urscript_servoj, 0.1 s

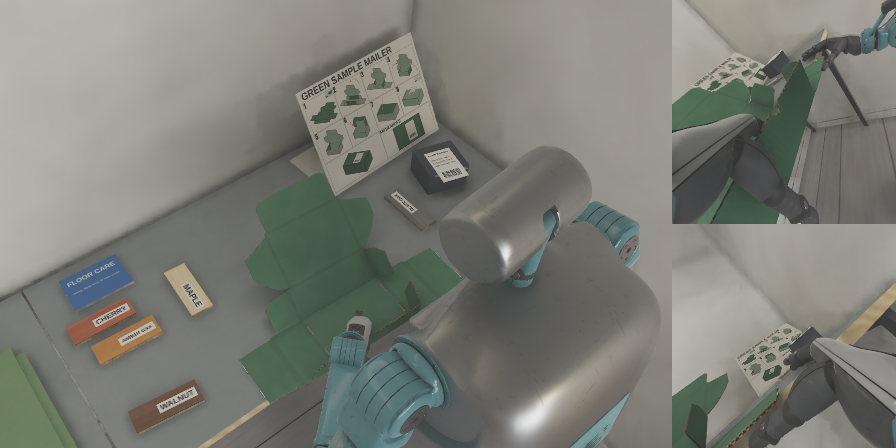R joints -6 22 -28 50 35 74 75, 355 -292 824, 78 62 11, 56 -77 31, 96, tips 15 -12 123, 21 104 125, 4 107 126. L joints 3 24 -44 115 15 -52 2, 331 41 828, 9 -9 -99, -68 72 -13, 96, tips 15 12 123, 21 -106 124, 4 -107 125. Torso joints 388. Base. Camera -261 593 2181, 51 -41 -75, -62 -79 1
servoj([-0.1041, 0.3904, -0.4934, 0.8642, 0.6060, 1.2859, 1.3134]) # right
rq_move(0) # right
set_thumb([0.015, -0.012, 0.123]) # right
set_index([0.021, 0.104, 0.125]) # right
set_middle([0.004, 0.107, 0.126]) # right
servoj([0.0544, 0.4267, -0.7599, 2.0024, 0.2624, -0.9072, 0.0414]) # left
rq_move(0) # left
set_thumb([0.015, 0.012, 0.123]) # left
set_index([0.021, -0.106, 0.124]) # left
set_middle([0.004, -0.107, 0.125]) # left
set_torso([0.388])
set_base([0.000, 0.000, 0.0000])

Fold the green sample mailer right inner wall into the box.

servoj([-0.0989, 0.3902, -0.4980, 0.8557, 0.6075, 1.2832, 1.3317]) # right
set_thumb([0.016, -0.012, 0.123]) # right
set_index([0.021, 0.106, 0.125]) # right
set_middle([0.001, 0.106, 0.126]) # right
servoj([0.0690, 0.4215, -0.7665, 1.9864, 0.2763, -0.9300, 0.0377]) # left
set_thumb([0.016, 0.012, 0.122]) # left
set_index([0.021, -0.106, 0.125]) # left
set_base([0.000, 0.000, -0.0001])
